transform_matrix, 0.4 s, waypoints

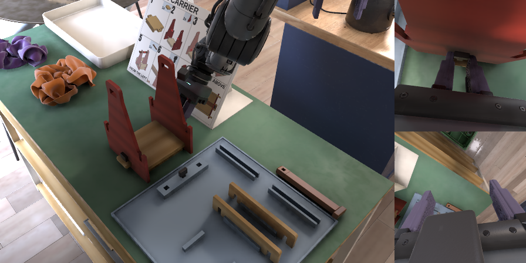R 461 58 1182, 0 0 -100, 0 -100 0, 94. L 330 466 918, -44 44 -79, 70 71 0, 23. Base. Camera -437 374 1628, 71 3 -70, 4 -100 0
right matrix: 1.000 0.000 0.000 0.461 0.000 -1.000 0.000 0.058 0.000 0.000 -1.000 1.182; gripper: 0.094
left matrix: -0.560 0.702 -0.440 0.330 0.550 0.712 0.436 0.466 0.619 0.002 -0.785 0.918; gripper: 0.023
base: 0.000 0.000 0.000

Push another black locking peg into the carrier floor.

left matrix: -0.560 0.704 -0.436 0.330 0.558 0.710 0.430 0.466 0.612 -0.003 -0.791 0.908; gripper: 0.000
